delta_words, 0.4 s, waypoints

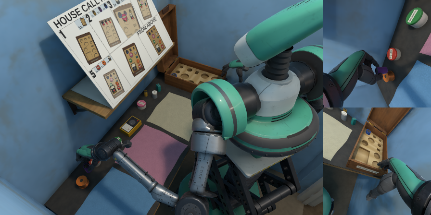R 364 798 891, 0 100 0, -71 1 70, 96, tips 15 -12 123, 21 106 124, 4 106 125, -13 107 122, -28 104 102. L -327 819 397, -39 86 -33, 65 0 -76, 10, tips 15 -29 124, 16 -63 125, 7 -45 63, -10 -43 56, -22 -42 51. Base. Camera 912, -2 76 65, 100 3 0

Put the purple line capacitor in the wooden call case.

R right 0t500500500 L right 56 up 1 away 91 cw 4 tipright 1 close 10t501483495i503518494m500500501r500500500l501501501 B500500500
